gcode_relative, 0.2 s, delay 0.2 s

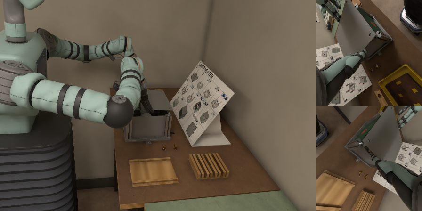R 472 -79 179, 19 -57 -80, 41 79 -47, 25, tips 46 87 63, 22 121 82, 5 129 86. L 476 286 178, 20 57 -80, -40 79 46, 24, tips 46 -87 62, 23 -120 82, 4 -128 86. Base. Camera 287 -994 708, 22 86 -46, 98 -20 8

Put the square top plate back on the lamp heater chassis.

T1 G91 G1 X-1.3 Y-2.5 Z-4.5 A0.0 B0.0 C0.0 S30.2
T2 G91 G1 X-0.8 Y-2.0 Z-5.4 A0.0 B0.0 C0.0 S29.6
T2 M100 (middle) -0.1 0.4 1.1
